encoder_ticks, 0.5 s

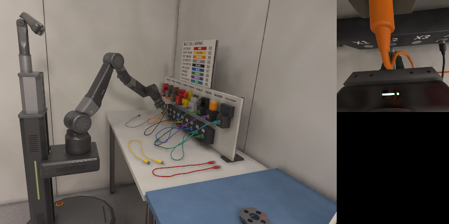R joints -27 42 79 -30 32 49, 701 203 898, 56 -1 -83, -1 -100 0, 12. Torso joints 346. Base. Camera 71 -1287 1328, 39 89 -25, 92 -38 7
1736,2521,2943,1709,2413,2609,12,346,0,0,2048

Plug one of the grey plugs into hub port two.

1746,2546,2893,1737,2433,2570,0,346,0,0,2048
